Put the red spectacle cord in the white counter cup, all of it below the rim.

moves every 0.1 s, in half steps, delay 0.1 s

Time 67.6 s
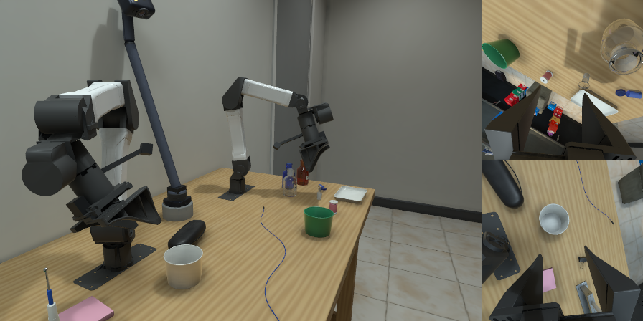C514 R457566398545588512579466448075 L563576530527588461527532591075

hold
L499490499
L500476497501500499500
L501458487501502493500
L505442472500508483500
L505438452498516473500
L499446438495520465500
L494460431494522461500
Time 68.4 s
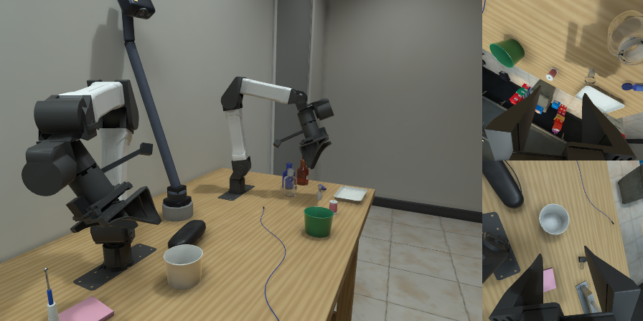C514 R457566398545588512579466448075 L562571526528587459534531589075

L499474426491522455500
L499492426489522456500
L497502428489520456493
L504502424488518452500
L510496415486518448484
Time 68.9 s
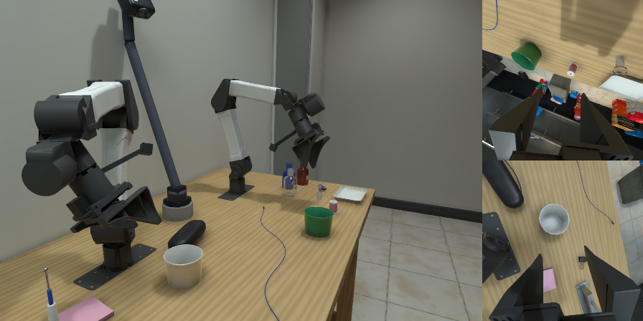C514 R457566398545588512579466448075 L559568514537578450553527581069

L512488404493518452500
L515482389508518463486
L516478382521516476500
L516478385535512487488
L518478392542510493500
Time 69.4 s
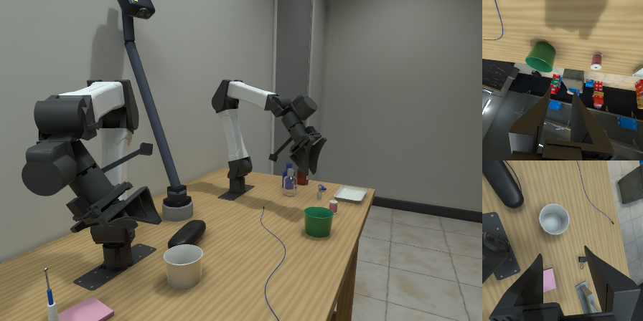C514 R457566398545588512579466448075 L557569495542571444571512569029

L507490407548508499495
L494516419554508507500
L487544427560508513500
L486568439560506516500
L489584454551504516500
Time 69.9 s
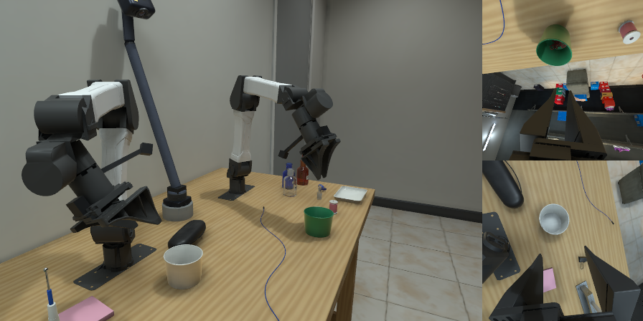C514 R457566398545588512579466448075 L560566472538581456578497562022

L492586476543500513500
L494576497530498509500
L497554506
hold
hold
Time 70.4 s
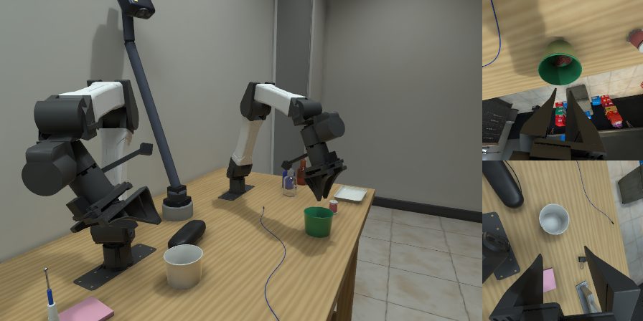C514 R457566398545588512579466448075 L559579466531591472580491559022

hold
L500524500503498500500
L501538499503498503500
L500560500500498506500
L501582501
L501598501499500507500
L503602497496500507500
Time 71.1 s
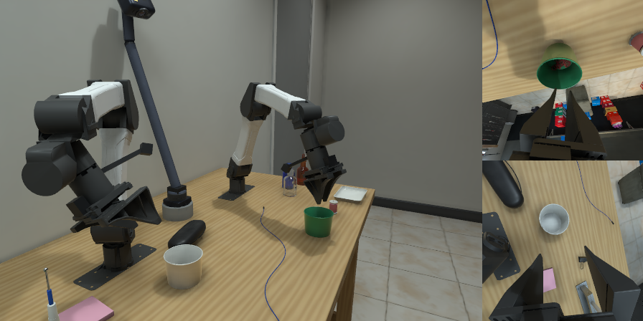C514 R457566398545588512579466448075 L559583467530591473580491559022

L505596491
L508588489
L507578487
L507568487494500500500
L507558490
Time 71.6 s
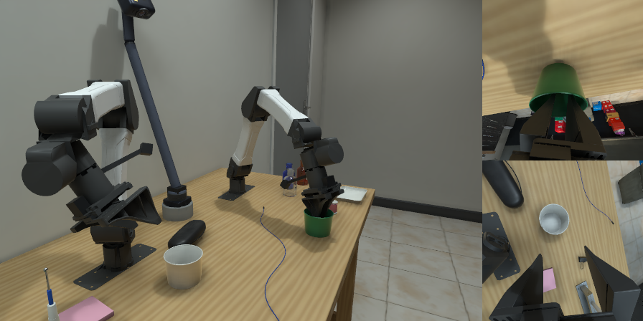C514 R457566398545588512579466448075 L558597468528592473580493559022

L505548491
L506540494
L503534497499500501493
L501532501
L500532503501500501491
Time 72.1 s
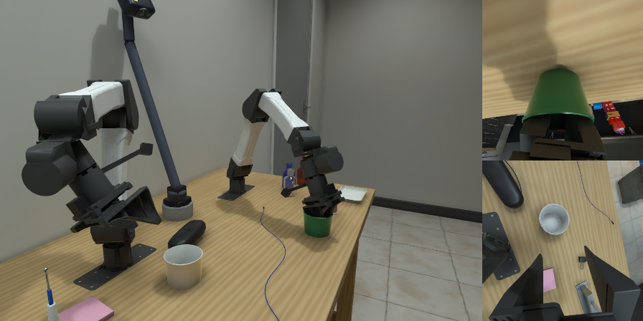C514 R457566398545588512579466448075 L559602467529591471580493560017

L500528503503500503492
hold
L499526504503500503495
hold
hold
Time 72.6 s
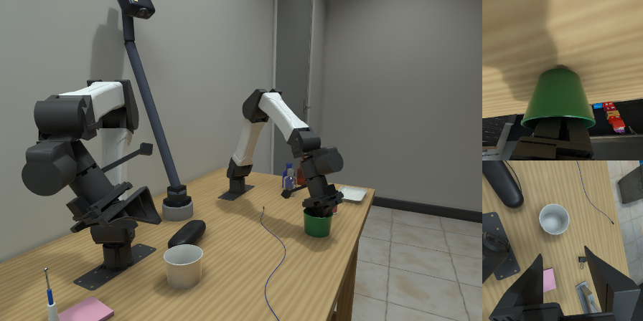C514 R457566398545588512579466448075 L559602466530591470580493560000

hold
L500508503501500501500
L500486500500500500500
L500454497497502500500
L499420496
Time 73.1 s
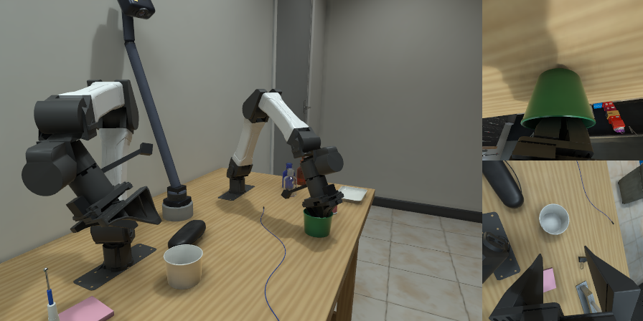C514 R457566398545588512579466448075 L559602466530591470580493560000

L499388499494504500500
L499360499
L496344504487504499500
L489340512486506497500
L481346517484508499500
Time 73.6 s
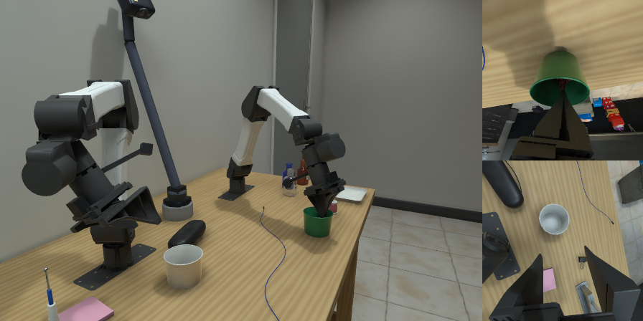C514 R457566398545588512579466448075 L560590465530590468580494560000

L475354523486508500500
L475362526484510502500
L476366525486510503500
L481382523
L485400519
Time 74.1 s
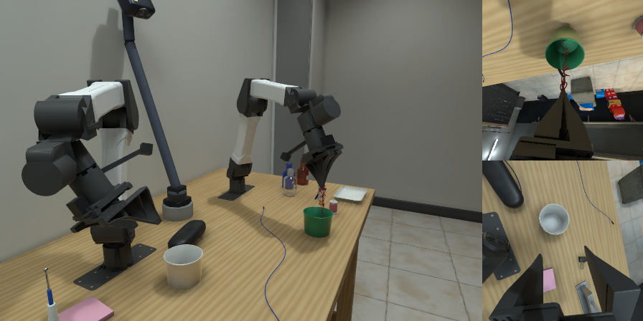C514 R457566398545588512579466448075 L558567466531586459582498558000

L488428516499506504500
L488458516504506507500
hold
L493498513
hold
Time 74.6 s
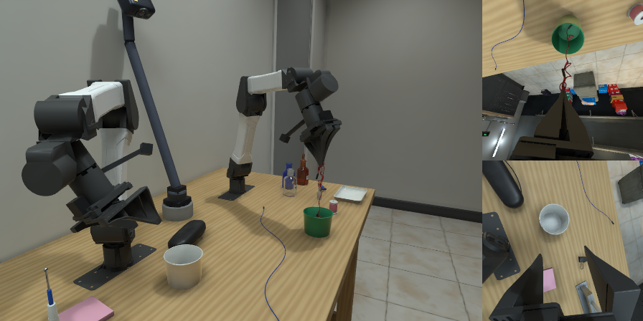C514 R457566398545588512579466448075 L557553467531584455583500556000

hold
L501508504504502504500
hold
hold
hold
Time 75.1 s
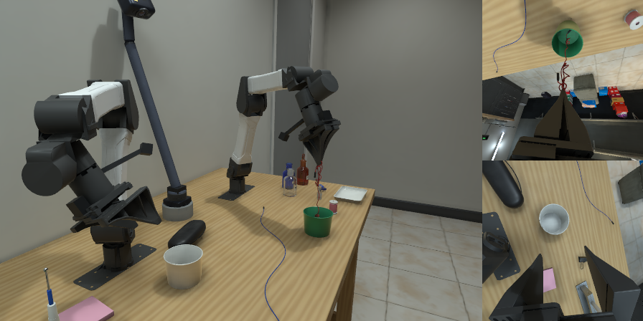C514 R457566398545588512579466448075 L556553468529585457583500556000

L503504500
hold
hold
hold
hold
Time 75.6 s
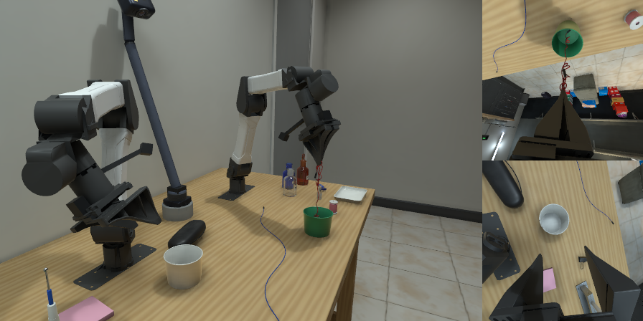C514 R457566398545588512579466448075 L556553468529585457583500556000

hold
hold
hold
hold
hold
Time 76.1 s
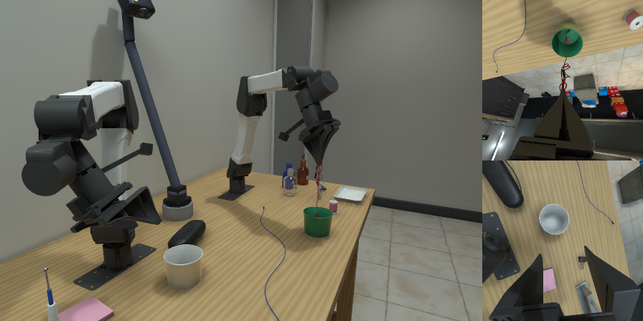C514 R457566398545588512579466448075 L556553468529585457583500556000

hold
hold
hold
hold
hold
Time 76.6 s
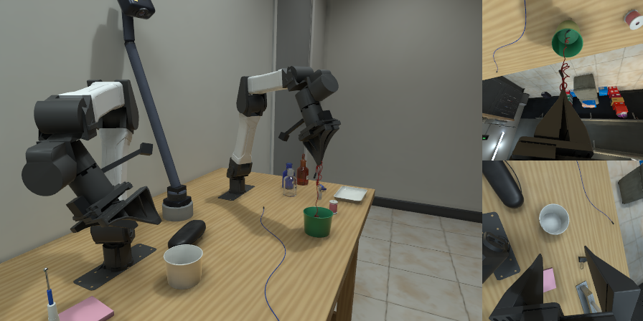C514 R457566398545588512579466448075 L556553468529585457583500556000

hold
hold
hold
hold
hold
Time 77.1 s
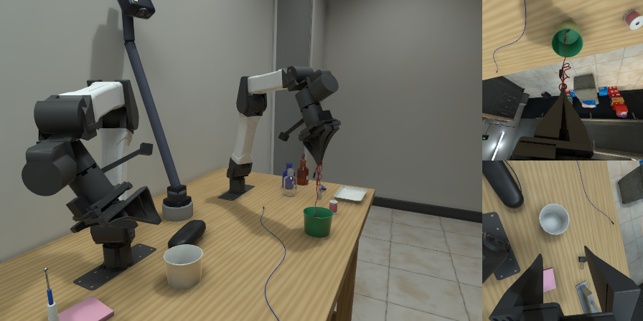C514 R457566398545588512579466448075 L556553468529585457583500556000

hold
hold
hold
hold
hold
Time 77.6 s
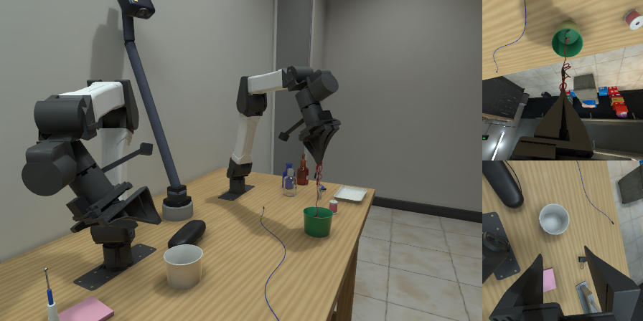C514 R457566398545588512579466448075 L556553468529585457583500556000

hold
hold
hold
hold
hold
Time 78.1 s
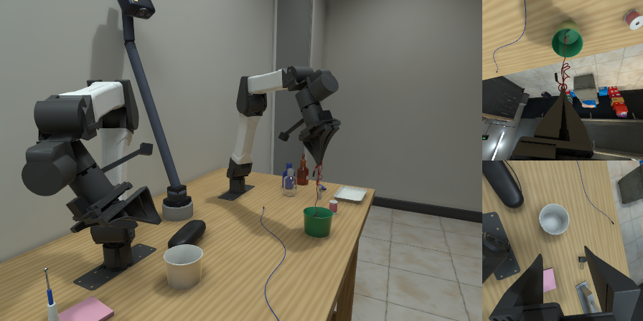C514 R457566398545588512579466448075 L556553468529585457583500556000

hold
hold
hold
hold
hold
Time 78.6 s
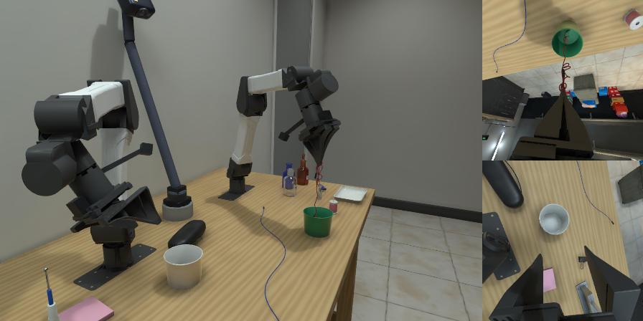C514 R457566398545588512579466448075 L556553468529585457583500556000

hold
hold
hold
hold
hold
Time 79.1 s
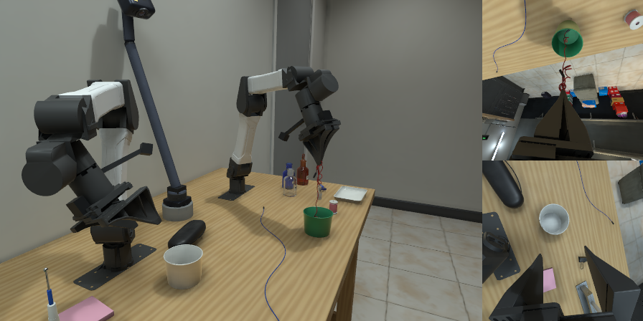C514 R457566398545588512579466448075 L556553468529585457583500556000

hold
hold
hold
hold
hold
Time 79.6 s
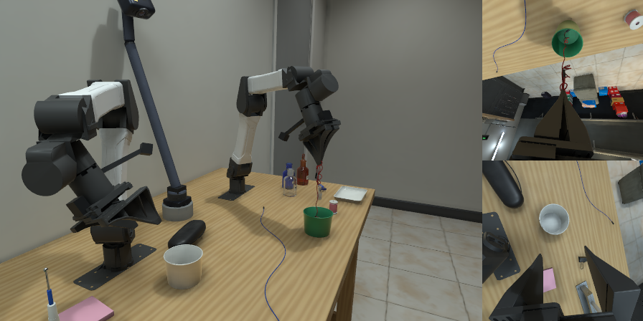C514 R457566398545588512579466448075 L556553468529585457583500556000

hold
hold
hold
hold
hold
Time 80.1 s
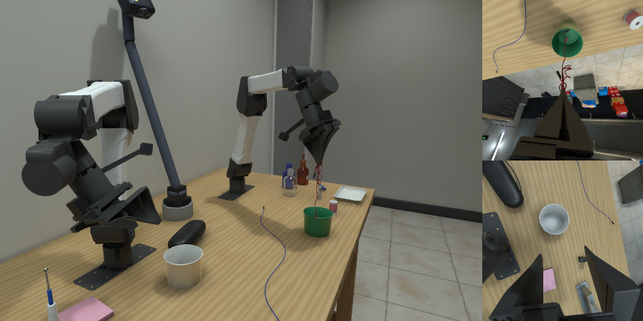C514 R457566398545588512579466448075 L556553468529585457583500556000

hold
hold
hold
hold
hold
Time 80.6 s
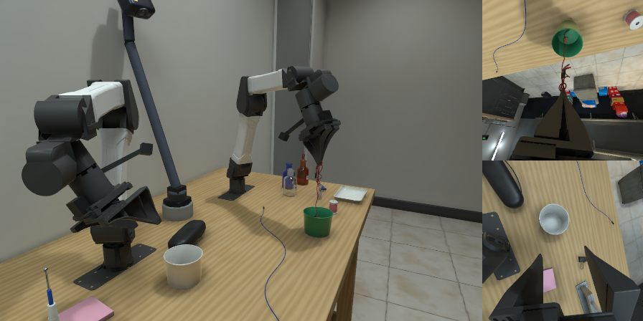C514 R457566398545588512579466448075 L556553468529585457583500556000

hold
hold
hold
hold
hold
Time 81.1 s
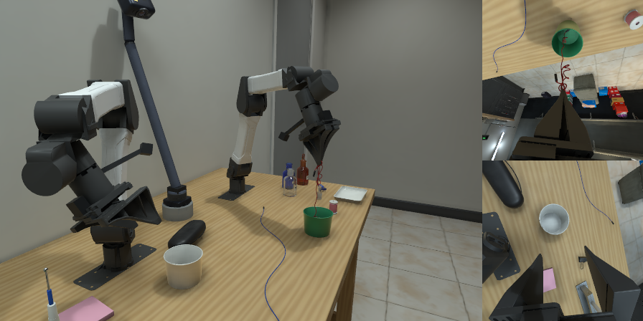C514 R457566398545588512579466448075 L556553468529585457583500556000

hold
hold
hold
hold
hold
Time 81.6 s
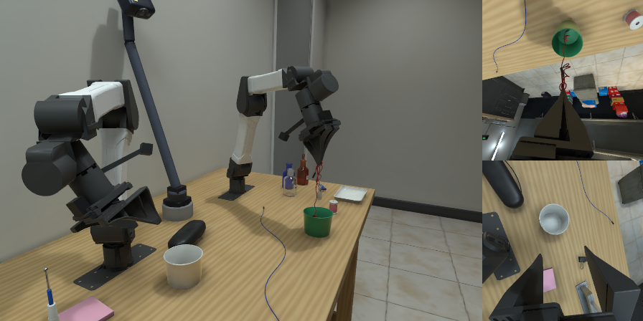C514 R457566398545588512579466448075 L556553468529585457583500556000

hold
hold
hold
hold
hold
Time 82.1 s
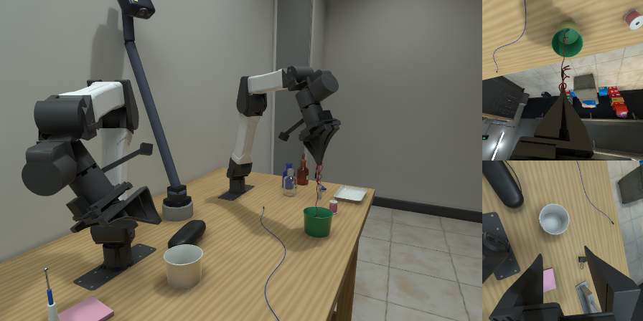C514 R457566398545588512579466448075 L556553468529585457583500556000

hold
hold
hold
hold
R500500497500502500500 L501492501496502499500
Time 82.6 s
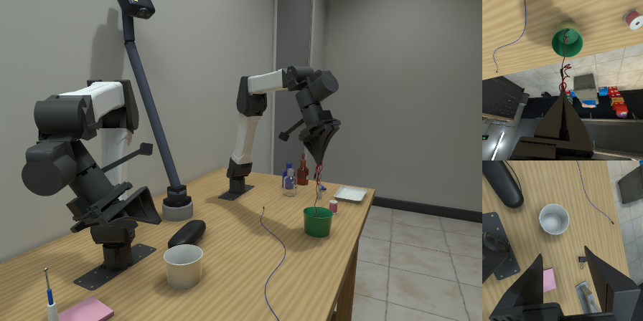C514 R457566398545588512579466448075 L556553468529585457583500556000

R500502497503504500500 L501478501491502495500
R501504493506506500500 L503444497480502486500
R500506489510510498500 L504406496468502481500
R501510482516516498500 L504374496461502474500
R501512476520522500500 L503354497457502473500
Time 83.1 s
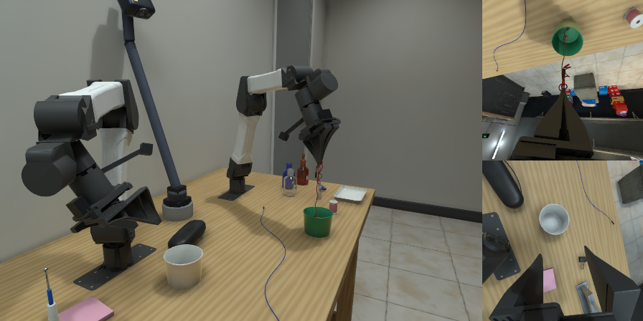C514 R457566397545588512578467447075 L556551468530584454583501556000

R499514472524528498500 L500350494457502473500
R499516466524532498500 L497352492460502473500
R498518465525534497500 L494360492463504475500
R499518463524532495500 L489368495468504478500
R501516467521528495500 L480382495476506482500
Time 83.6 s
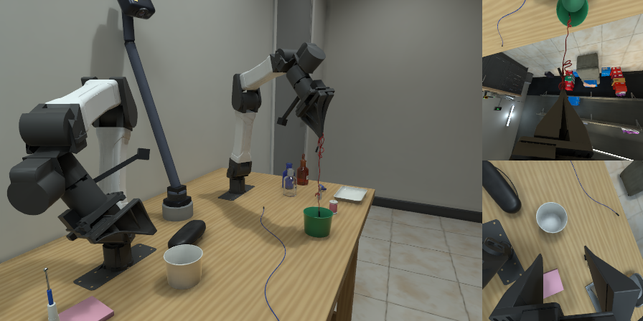C514 R456568394546587517571475435075 L556531468540569440583501556000

R502514474518524495500 L470396491481508488500
R502512480514520497500 L457426484493512493500
R503508486510516496500 L449462476501514499500
L438498463509518503500
L426518456509522503500
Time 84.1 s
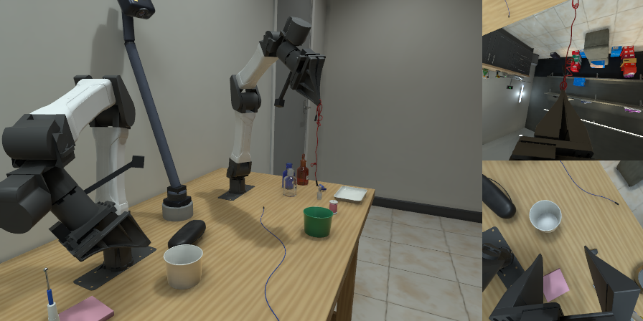C514 R456570390548585520563482425075 L552510465544553427586501552000

L414520445506526500500
R504506496 L407508433500528497500
L398504419496532496500
L393504406493532496500
L390500398489534495500
